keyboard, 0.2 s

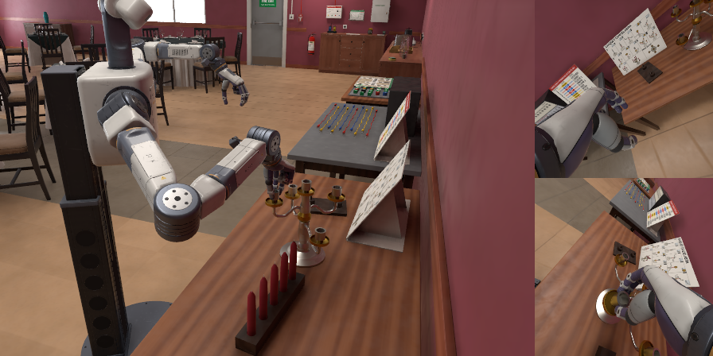R 30 533 1112, 0 100 -1, 46 1 89, 21, tips 13 28 124, 24 64 125, 7 65 125, -10 43 56, -22 42 51. L -134 395 1699, 0 100 0, -97 0 24, 55, tips 15 -12 125, 24 -82 125, 6 -82 126, -10 -40 66, -21 -39 59. Base. Camera 769, 1 40 92, 100 -2 0

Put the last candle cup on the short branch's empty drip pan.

R> e22 x15
